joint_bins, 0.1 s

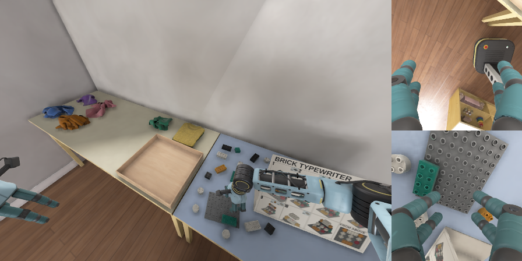R joints 55 49 -92 108 59 -72 58, 380 -182 71, 0 -1 -100, 99 11 0, 45, tips 18 -31 131, 19 31 131, -19 31 131, -19 -31 131. L joints 99 117 -88 131 -87 100 -76, 272 450 338, 0 0 -100, 0 -100 0, 112, tips 19 66 131, 19 -66 131, -19 -66 131, -19 66 131. Torso joints 771. Base. Camera 136 -2 738, 74 -2 -67, -3 -100 0

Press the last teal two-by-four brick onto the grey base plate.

131 125 128 118 132 130 105 104 128 128 128 128 128 128 128 128 128 128 128 128 128 128 128 128 128 128 128 255 128 128 128 128 128 128 128 128 128 128 128 128 128 128 128 128
